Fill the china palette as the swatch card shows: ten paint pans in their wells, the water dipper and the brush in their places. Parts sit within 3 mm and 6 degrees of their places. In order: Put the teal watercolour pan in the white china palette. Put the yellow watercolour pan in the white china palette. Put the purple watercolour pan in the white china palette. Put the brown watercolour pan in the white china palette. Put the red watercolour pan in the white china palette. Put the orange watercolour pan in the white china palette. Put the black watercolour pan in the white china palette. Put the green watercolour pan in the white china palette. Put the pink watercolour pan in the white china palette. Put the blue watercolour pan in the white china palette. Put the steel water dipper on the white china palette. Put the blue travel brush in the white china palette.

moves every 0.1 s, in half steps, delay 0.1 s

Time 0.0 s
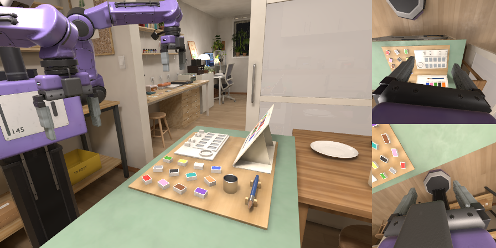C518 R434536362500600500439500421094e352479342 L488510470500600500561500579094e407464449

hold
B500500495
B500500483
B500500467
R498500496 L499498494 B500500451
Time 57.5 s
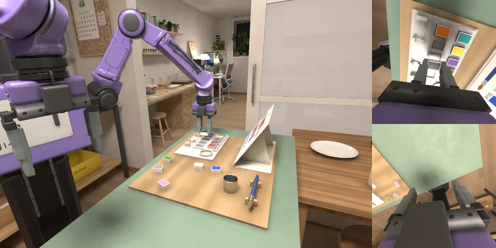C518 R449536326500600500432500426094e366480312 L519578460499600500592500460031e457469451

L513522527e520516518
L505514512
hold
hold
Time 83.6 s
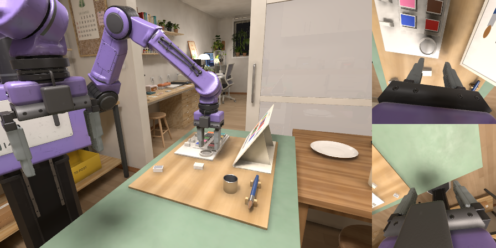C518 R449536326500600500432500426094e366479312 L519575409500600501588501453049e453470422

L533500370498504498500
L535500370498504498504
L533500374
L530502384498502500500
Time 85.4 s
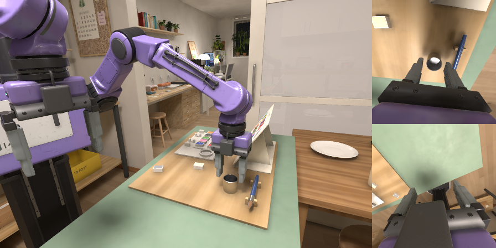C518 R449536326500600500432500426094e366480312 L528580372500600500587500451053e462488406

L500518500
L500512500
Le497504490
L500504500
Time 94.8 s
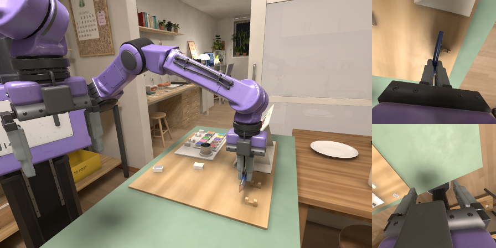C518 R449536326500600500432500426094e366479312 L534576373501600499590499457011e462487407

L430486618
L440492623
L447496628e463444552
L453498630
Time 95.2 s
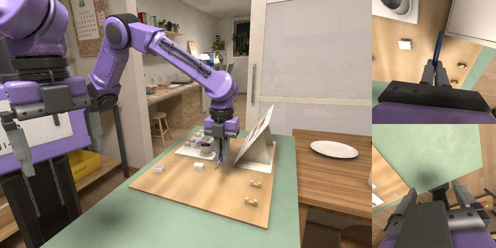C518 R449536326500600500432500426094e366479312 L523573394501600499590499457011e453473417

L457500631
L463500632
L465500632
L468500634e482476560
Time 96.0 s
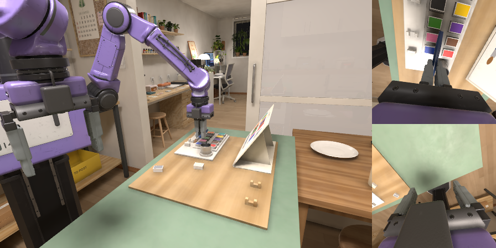C518 R449536326500600500432500426094e366479312 L511573441501600499590499457011e447463439

L476520617502502500500e513506505
L481528588e524512496
L488532560e526514499
L495528531
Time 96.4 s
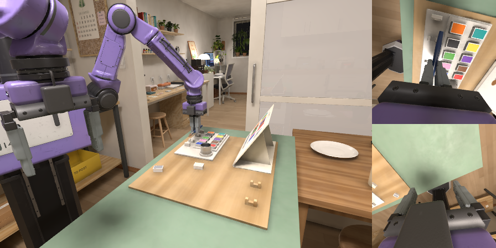C518 R449536326500600500432500426094e366479312 L507577460500600499590499456011e450464440

hold
L500506502
hold
hold
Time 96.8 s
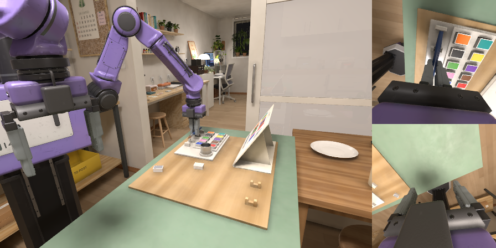C518 R449536326500600500432500426094e366480312 L507580463500600500590499456011e452465441

hold
L500510500
L500518500
L500524500
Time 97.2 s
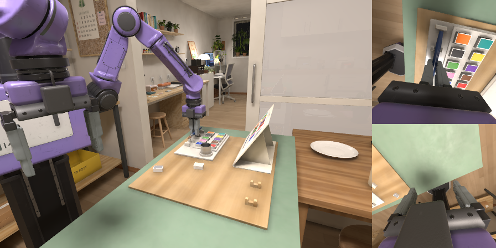C518 R449536326500600500432500426094e366480312 L507581463500600500590500456011e453466441

L500522500
L500516500
L498510500
hold
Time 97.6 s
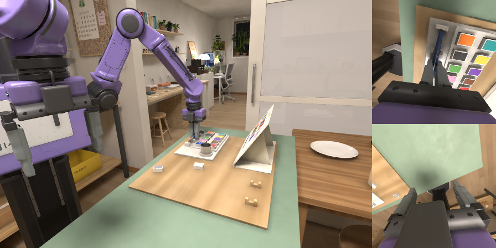C518 R449536326500600500432500426094e366480312 L507585463500600500590500456011e455467442

L498502500500498500510
L500500500500498500509
hold
hold
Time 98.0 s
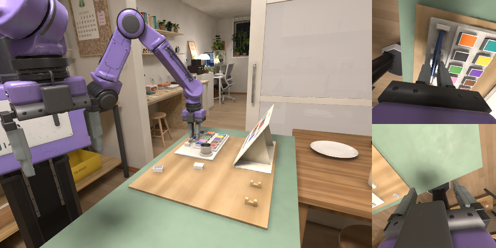C518 R449536326500600500432500426094e366480312 L506585463500600500590500457020e455467442

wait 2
L500486500
L498468498500500500523
L492440499
L483420496500500500540e444474468
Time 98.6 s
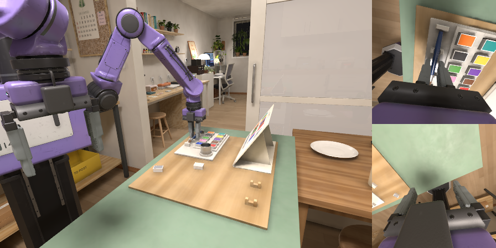C518 R449536326500600500432500426094e366480312 L506582463500600500590500457037e451465441

L469404495500500500540e431474439
L457400490500500502532e425480417
L446410487e425488413
L442426486e431498419
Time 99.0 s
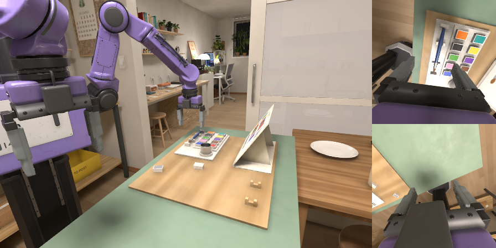C518 R449536326500600500432500426094e366479312 L501565462500600500590500457094e438461429

L451450489e447504433
L461468492e461506456
L477486494e478504478
Le489500493
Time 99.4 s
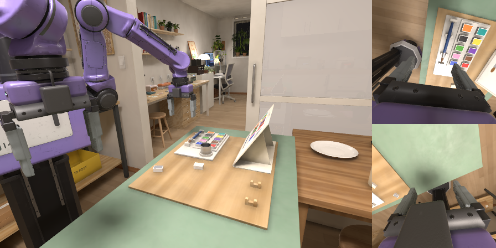C518 R449536326500600500432500426094e366480312 L492557460500600500590500457094e430462420

hold
L500500500
hold
hold
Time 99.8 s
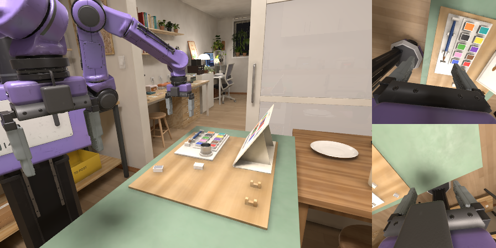C518 R449536326500600500432500426094e366480312 L492556460500600500590500457094e429462420

hold
hold
hold
hold
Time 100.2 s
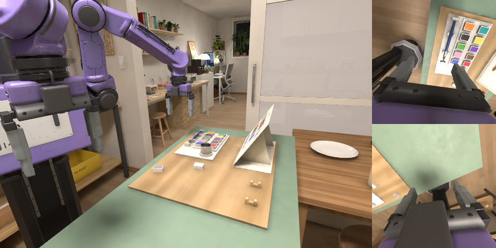C518 R449536326500600500432500426094e366480312 L492556460500600500590500457094e429462420

hold
hold
hold
hold
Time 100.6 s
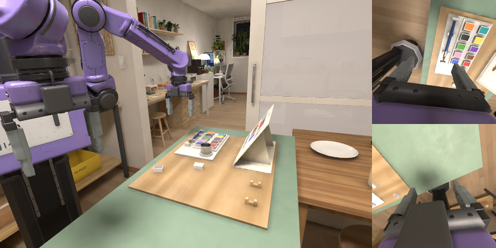C518 R449536326500600500432500426094e366480312 L492556460500600500590500457094e429462420

done
